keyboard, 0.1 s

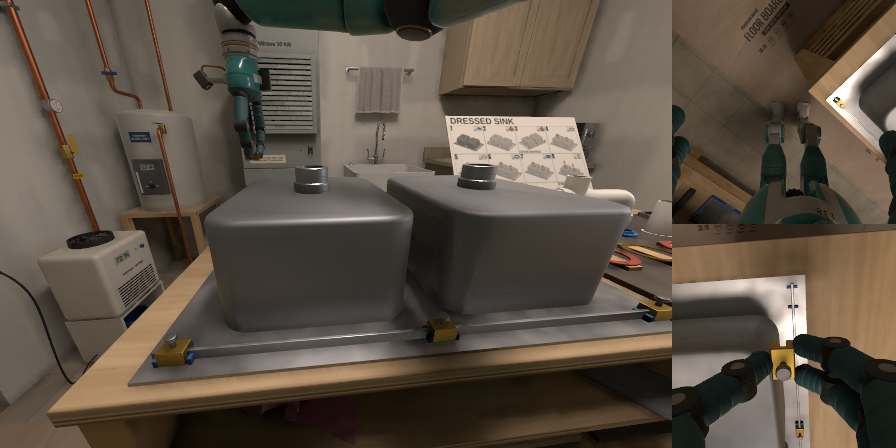R -164 16 465, -1 100 -1, -9 0 100, 12, tips 0 -16 145, 12 14 147, -12 14 146. L -309 -152 107, 0 100 0, 70 0 72, 126, tips 0 75 145, 12 -74 147, -12 -74 147. Base. Head -46 20. Camera 197, 0 34 94, 100 0 0

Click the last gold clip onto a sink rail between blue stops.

R> a3 f15 w4 x12
